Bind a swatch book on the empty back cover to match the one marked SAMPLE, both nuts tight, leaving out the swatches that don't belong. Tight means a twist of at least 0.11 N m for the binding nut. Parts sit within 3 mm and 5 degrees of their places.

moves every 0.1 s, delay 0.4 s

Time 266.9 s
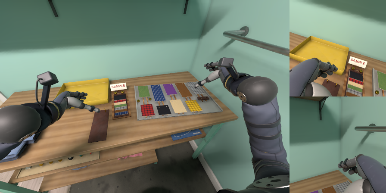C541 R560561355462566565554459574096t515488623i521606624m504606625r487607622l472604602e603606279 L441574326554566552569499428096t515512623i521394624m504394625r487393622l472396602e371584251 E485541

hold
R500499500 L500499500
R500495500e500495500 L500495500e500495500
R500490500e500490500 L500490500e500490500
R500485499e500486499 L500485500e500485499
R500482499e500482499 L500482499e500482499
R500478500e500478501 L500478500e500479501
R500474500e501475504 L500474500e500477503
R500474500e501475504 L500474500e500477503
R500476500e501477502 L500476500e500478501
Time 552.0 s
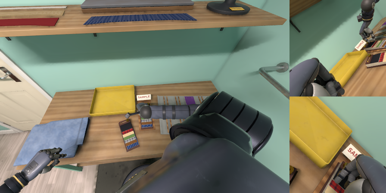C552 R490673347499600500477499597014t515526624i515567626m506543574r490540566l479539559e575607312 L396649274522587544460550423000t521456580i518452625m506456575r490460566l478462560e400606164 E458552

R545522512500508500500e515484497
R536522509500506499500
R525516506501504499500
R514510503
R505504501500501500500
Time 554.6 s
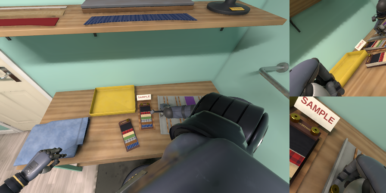C552 R529691357500600500500500600008t515530625i515561626m506543574r490540566l479539559e591596308 L396649274522587544460550423000t521456580i518452625m506456575r490460566l478462560e400606164 E458552

R491471499500498500500t500506499i500495499m500500497r500500497l500500498
R480464495500497500500m500500497l500501498e503484514
R467467490500495500500i501493498m500500497r500501498l500501498
R457475488500494500500t501508497i501491497m500500497r500501498l500501498
R451484486500492500500t501507498i501493498l500501498
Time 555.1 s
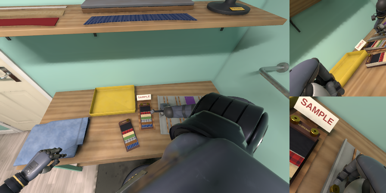C552 R529688357500600500500500600006t515531624i516561625m506544569r490540561l479540556e592594308 L396649274522587544460550423000t521456580i518452625m506456575r490460566l478462560e400606164 E458552

R449492485500491500500t501506498i501494498m500501499r500501499
R449498485500492500500
R449501485500492500500l500500501e465530499
R448504485500492500500e463527500
R448506485500492500500
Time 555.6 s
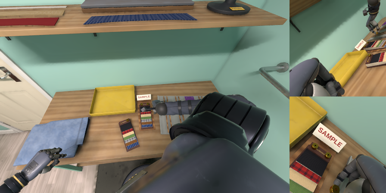C552 R511673352500600500490500600006t515531624i515561625m506544565r490541558l478541552e588596312 L396649274522587544460550423000t521456580i518452625m506456575r490460566l478462560e400606164 E458552

R449510485500492500500
R450512485500492501500
R452514486500492501500t501507498m500500501
R456514487500492500500t501509498i501492498m501500500l501500499
R467510490500494500500t501510497i501491497m500500499r499501499
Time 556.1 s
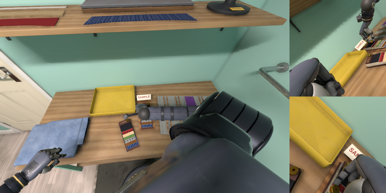C552 R483674344500600500476500597007t515531624i516561625m506545564r490542558l478541553e569612311 L396649274522587544460549423000t521456580i518452625m506456575r490460566l478462560e400606164 E458552

R478506493t501511497i501489497l500500499e482504500
R490503497500499501500t502512496i502488496r500501499
Rt501508498i501492498m500500499r500501499l500500499
R501500500t501505499i501494499
Rt500505499m500500501r500500501l501500500
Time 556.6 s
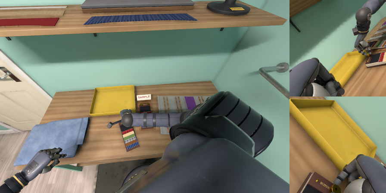C552 R460681337501600500462500593007t515532624i516561625m507545564r490542557l479541552e549621308 L396649274522587544460550423000t521456580i518452625m506456575r490460566l478462560e400606164 E458552

Rr500499501l501500501
R498500500
R495501499
R491502498
R489502498
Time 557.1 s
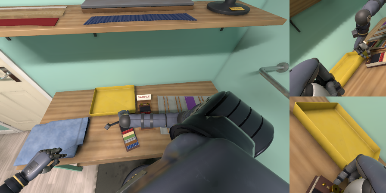C552 R457682336500600500462500592007t515531624i516562626m507545563r490543556l478541551e547621308 L396649274522587544460550423000t521456580i518452625m506456575r490460566l478462560e400606164 E458552

R490501498
R493501499
R496502499
R499503500
R501504500
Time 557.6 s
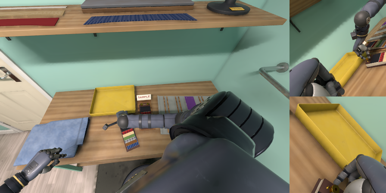C552 R453682335500600500462500592007t515531624i516561626m506545564r490542557l479541552e544622308 L396649274522587544460550423000t521456580i518452625m506456575r490460566l478462560e400606164 E458552

R501504500
R500503500
R500502500
hold
hold
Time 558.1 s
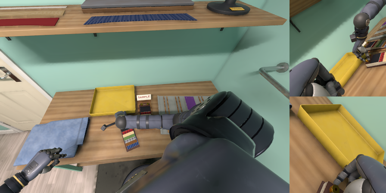C552 R452684335500600500462500592007t515531624i516561626m506545564r490542557l479541552e542623307 L396649274522587544460550423000t521456580i518452625m506456575r490460566l478462560e400606164 E458552

Rt500503499i500497499
Rt500499500i500499500
Rt500498500i500502500
Rt500497500i500503500
Rt500496500i500504500
Rt500497500
Rt500499500i499503500m500499503r500500502l500499502
Rm500499504r500500504l501497503
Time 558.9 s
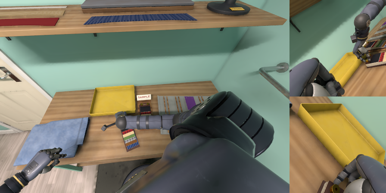C552 R452685335500600500462500592010t515529624i516563626m506545564r490542557l479541552e542623307 L396649274522587544460550423000t521456580i518452625m506456575r490460566l478462560e400606164 E458552

Rr500499503l500498505
Ri500500499m500498504r500499502
R500498500t500499500m500498504r500500502l500500503
R500494500r500500502
R500492500m500500502r500500502l501500502
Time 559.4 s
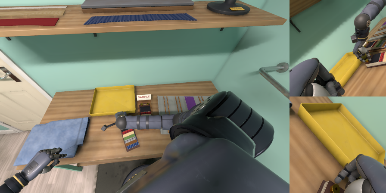C552 R452685335500600500462500592014t515527624i515568626m507544568r490542560l479539554e542623307 L396649274522587544460550423000t521456580i518452625m506456575r490460566l478462560e400606164 E458552

R500492500r500500502
R500493500m500501501r500500502l500500501
Rm500501501
Rr500499501
Rm500501501r500499501
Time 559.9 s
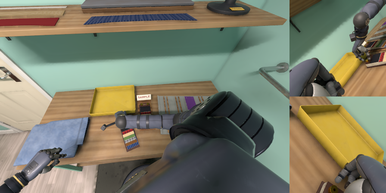C552 R452682335500600500462500592014t515526624i515568625m507542572r490541563l479539559e542623307 L396649274522587544460550423000t521456580i518452625m506456575r490460566l478462560e400606164 E458552

hold
Rt500499501i500502501m499501502
Rt500491502i500511502m499501511
Rt500478502i503522502m498511532
Rt500469499i506530499m499540547
Rt501472497i505523498m500559538
Ri506515497m502544517
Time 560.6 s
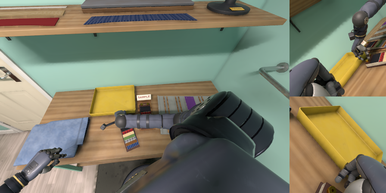C552 R452681335500600500462500592017t515525625i515570626m506543575r490540566l478539559e542622307 L396649274522587544460550423000t521456580i518452625m506456575r490460566l478462560e400606164 E458552

Rt500492498m502525501
Rm501510499
hold
R500500500500496500500t500508501i500492500m500489500
R501501501500488500500t500511501i500488500m500488500
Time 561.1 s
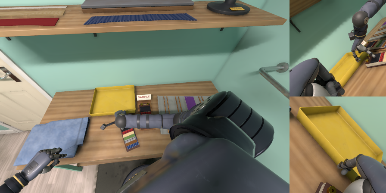C552 R452681335500600500462500592096t515489624i522604625m506598626r490540566l478539559e542622307 L396649274522587544460550423000t521456580i518452625m506456575r490460566l478462560e400606164 E458552

R501501502500482500500t500514501i500488500m500488500
R501501501500478500500t500512500i500488500m500488500
R500500500500471500500t500513500i500487500m500488500e515481526
R500500500500461500500t500513500i500488500m500488500
R500499501499455500500t500512500i500488500m500488500
